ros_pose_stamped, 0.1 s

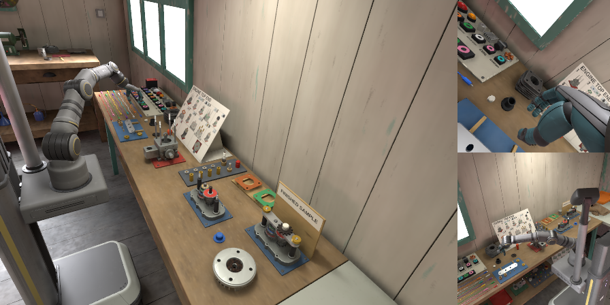R 441 464 168, 0 0 -100, 100 -7 0, 31, tips 12 18 105, 20 61 105, 5 61 105. Base. Camera 106 -1024 726, 49 71 -51, 85 -52 8
pose: {position: {x: 0.4406, y: 0.4645, z: 0.1683}, orientation: {x: 0.731, y: 0.682, z: 0.001, w: 0.001}}
gripper: {position: 0.0306}
thumb: {thumb_x: 0.0123, thumb_y: 0.0176, thumb_z: 0.1048}
index: {index_x: 0.0202, index_y: 0.0609, index_z: 0.1052}
middle: {middle_x: 0.0055, middle_y: 0.0606, middle_z: 0.1051}
base: {forward: 0.0000, left: 0.0000, turn_left: 0.000}

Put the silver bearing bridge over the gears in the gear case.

pose: {position: {x: 0.4179, y: 0.4698, z: 0.0966}, orientation: {x: 0.733, y: 0.680, z: 0.001, w: 0.000}}
gripper: {position: 0.0305}
thumb: {thumb_x: 0.0125, thumb_y: 0.0172, thumb_z: 0.1047}
index: {index_x: 0.0202, index_y: 0.0615, index_z: 0.1050}
middle: {middle_x: 0.0055, middle_y: 0.0607, middle_z: 0.1050}
base: {forward: 0.0001, left: 0.0001, turn_left: 0.000}
